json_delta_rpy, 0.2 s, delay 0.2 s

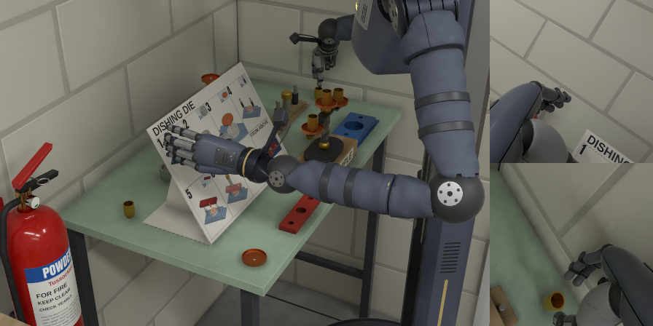R 104 -624 72, 0 0 -100, -4 -100 0, 43, tips 15 18 124, 23 76 126, 6 75 125, -10 40 66, -22 39 59. L 476 133 303, 36 -91 -18, -90 -29 -32, 96, tips 15 12 123, 21 -106 124, 4 -106 125, -13 -107 122, -28 -104 102. Base. Camera 447 1399 989, -4 -86 -51, -100 6 -2

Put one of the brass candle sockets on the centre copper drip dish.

{"right": {"position": {"x": -0.1, "y": -0.1, "z": -11.3}, "grip": 0.44, "ring": {"ring_x": 1.1, "ring_y": 0.0, "ring_z": -0.1}, "little": {"little_x": 0.7, "little_y": -1.0, "little_z": 0.4}}}
